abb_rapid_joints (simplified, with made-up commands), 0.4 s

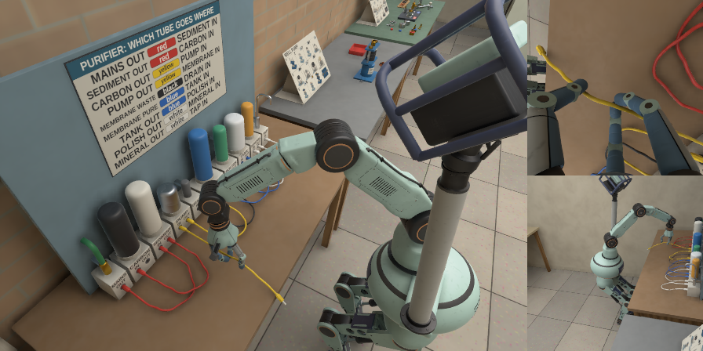R joints -32 35 80 0 62 40, 436 312 877, -14 2 -99, 98 -13 -15, 30, tips 0 -52 147, 6 4 146, -8 5 147. Torso joints 204. Base. Camera 48 754 1766, 37 -63 -68, -86 -51 0
MoveAbsJ [-32.3,35.3,80.4,-0.2,61.9,39.9], v10, fine, tool0;
g_MoveTo 29.8;
Set_thumb [0.0,-52.3,146.8];
Set_index [6.2,3.6,146.2];
Set_middle [-7.6,5.1,146.6];
Set_torso [203.6];
Set_base [0.0,0.0,0.0];

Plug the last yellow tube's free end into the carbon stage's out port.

MoveAbsJ [-35.8,31.0,92.1,8.1,62.3,38.7], v300, fine, tool0;
g_MoveTo 27.2;
Set_thumb [0.0,-52.2,146.5];
Set_index [5.4,2.6,145.1];
Set_middle [-5.4,2.9,145.3];
Set_base [-0.1,0.0,0.0];
